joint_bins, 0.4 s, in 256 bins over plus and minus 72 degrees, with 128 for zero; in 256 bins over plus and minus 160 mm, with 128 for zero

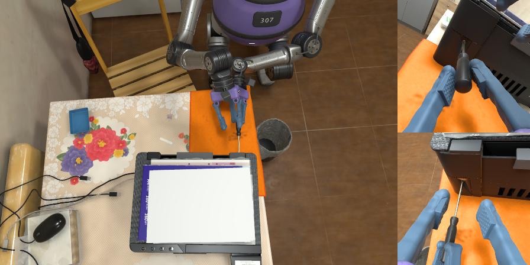R joints 54 20 -22 99 -152 89 43, 659 -207 174, 78 16 -60, -7 -94 -34, 36. L joints 51 -17 -70 66 -44 -68 -55, 613 -172 86, 100 -8 0, -6 -70 71, 16. Torso joints 57. Camera 1012 -321 1142, -32 0 -95, 7 100 -2

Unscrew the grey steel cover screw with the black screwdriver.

128 128 128 128 128 128 128 91 124 126 133 128 123 131 212 0 127
